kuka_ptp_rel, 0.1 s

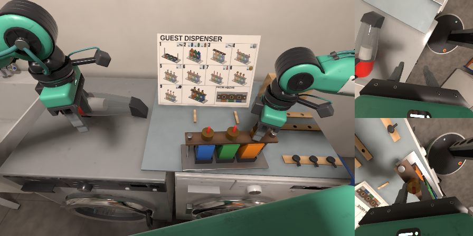R joints 117 75 -111 140 98 -87 7, 368 -307 168, 0 1 -100, -84 55 1, 33. L joints 103 45 -84 124 -74 97 -8, 443 159 251, 0 0 -100, -100 -3 0, 54. Torso joints 631. Base. Camera 130 -16 568, 64 -13 -76, -20 -98 0

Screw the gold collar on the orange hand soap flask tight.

R: PTP_REL {A1 -0.45, A2 0.12, A3 0.49, A4 -0.11, A5 0.09, A6 -0.12, A7 11.70}
R: GRIP(22.9)
